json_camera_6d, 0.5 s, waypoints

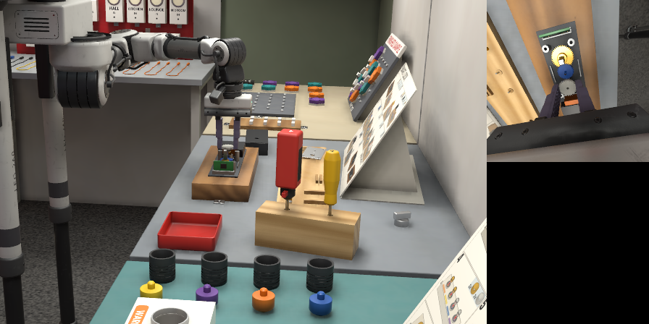R -38 -45 1737, -2 96 29, -100 -4 8, 28. Base. Camera 1405, 2 -96 -28
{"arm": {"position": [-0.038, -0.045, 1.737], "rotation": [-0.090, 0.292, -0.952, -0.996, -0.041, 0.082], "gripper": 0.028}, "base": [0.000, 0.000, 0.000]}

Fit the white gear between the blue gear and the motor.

{"arm": {"position": [-0.038, -0.040, 1.739], "rotation": [-0.090, 0.291, -0.952, -0.996, -0.041, 0.082], "gripper": 0.000}, "base": [0.000, 0.000, 0.000]}
